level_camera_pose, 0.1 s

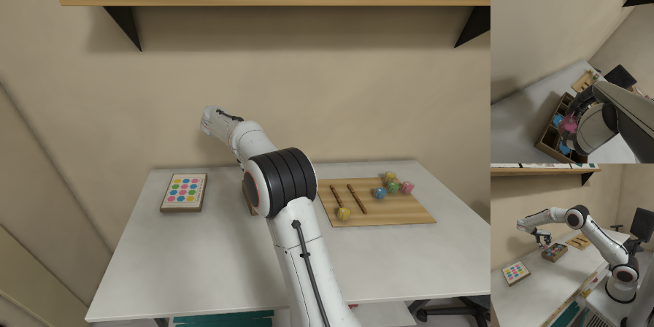R 41 567 706, 6 100 1, 97 -6 25, 37, tips 22 36 176, 33 94 178, 9 95 177, -15 61 80, -31 59 72. Base. Camera 699, 0 60 80, 100 0 0
R510642427506600501597494525037t500500500i500500500m500500500r500500500l500500500 B500500500

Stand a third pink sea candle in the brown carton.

R506644427505600501597495526023t500510498i499494498m500497499l501500500
